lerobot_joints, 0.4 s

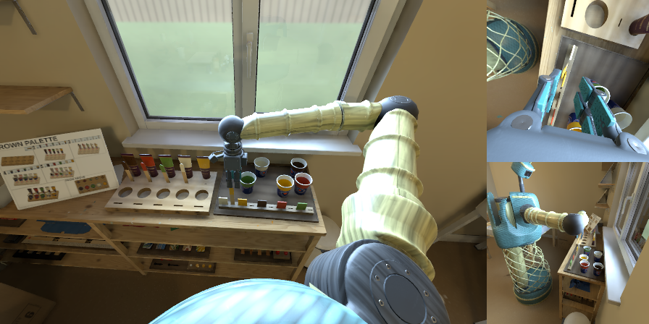R joints 105 72 73 132 91 85 10, 539 -319 190, 0 0 -100, 74 -67 0, 36. Torso joints 659. Base. Head -37 42. Camera 117 -51 734, 60 -44 -67, -60 -80 0
{"j1.pos": 104.9, "j2.pos": 72.5, "j3.pos": 72.7, "j4.pos": 131.5, "j5.pos": 91.3, "j6.pos": 84.6, "j7.pos": 10.2, "grip.pos": 32, "t1.pos": 658.6, "forward.pos": 0.0, "left.pos": 0.0, "turn_left.pos": 0.0, "pan.pos": -36.6, "tilt.pos": 42.0}

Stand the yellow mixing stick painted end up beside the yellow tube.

{"j1.pos": 102.1, "j2.pos": 71.9, "j3.pos": 69.6, "j4.pos": 131.5, "j5.pos": 87.0, "j6.pos": 81.2, "j7.pos": 10.5, "grip.pos": 32, "t1.pos": 665.3, "forward.pos": 0.0, "left.pos": 0.0, "turn_left.pos": 0.0, "pan.pos": -36.6, "tilt.pos": 42.0}
